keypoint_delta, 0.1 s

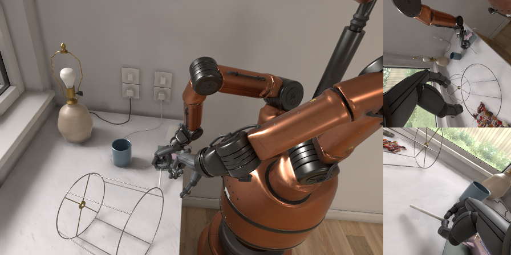R -19 887 825, -2 93 -35, -100 -2 3, 0, tips 15 31 90, 16 47 92, 6 37 56, -8 35 50. L 36 548 467, -38 91 -19, 39 -3 -92, 50, tips 12 -8 104, 20 -70 106, 6 -71 106, -9 -34 55. Camera 1688, 8 62 78, 99 -12 0

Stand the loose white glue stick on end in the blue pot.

R498491499505501502496501502t500502499i500499499m500500500r500500499 L500500500502499496499500504t500500500i500500500m500499500r500500499
